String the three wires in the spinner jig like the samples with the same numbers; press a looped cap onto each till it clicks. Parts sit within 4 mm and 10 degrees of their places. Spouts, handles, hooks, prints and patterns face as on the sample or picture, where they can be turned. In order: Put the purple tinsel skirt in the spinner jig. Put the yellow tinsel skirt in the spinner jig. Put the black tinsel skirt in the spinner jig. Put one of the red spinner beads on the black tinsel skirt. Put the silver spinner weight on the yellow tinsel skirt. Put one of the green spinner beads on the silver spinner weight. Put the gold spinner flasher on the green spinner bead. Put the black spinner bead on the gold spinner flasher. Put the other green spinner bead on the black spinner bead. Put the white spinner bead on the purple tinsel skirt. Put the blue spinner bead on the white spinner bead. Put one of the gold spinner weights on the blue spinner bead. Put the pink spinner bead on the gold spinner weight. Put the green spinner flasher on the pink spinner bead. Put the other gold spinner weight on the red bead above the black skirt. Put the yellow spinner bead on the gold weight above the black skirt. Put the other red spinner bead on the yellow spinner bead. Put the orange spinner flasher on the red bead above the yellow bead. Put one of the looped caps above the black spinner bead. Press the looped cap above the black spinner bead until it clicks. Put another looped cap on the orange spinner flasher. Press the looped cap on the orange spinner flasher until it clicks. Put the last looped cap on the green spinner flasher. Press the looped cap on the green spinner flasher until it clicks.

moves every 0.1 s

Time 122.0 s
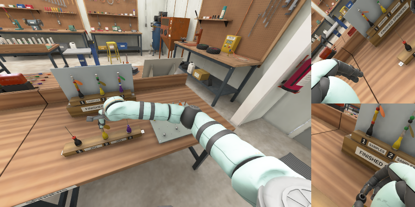C539 R437604330461590479454500589005t515526590i515549592m505537557e540573319 L386558248501600500534500406081t513510603i518411604m503410605e381550163 E480532

Rt500499500i500501500
R502496499t500498500i500502500
R504493501t500497500i500503500
R508489503t500497500
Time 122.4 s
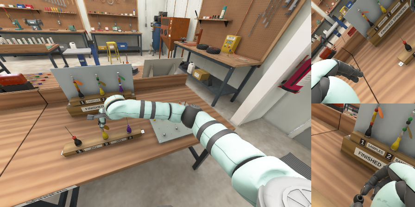C539 R438602331461590479454500589008t514523590i515552592m505537557e541572319 L386558248501600500534500406081t513510603i518411604m503410605e381550163 E480532

R514481506t500496500i499507499m500500502
R521474509t500498500m500500504
R532474512500502500500m500500504
R541478515500504500500m500500503
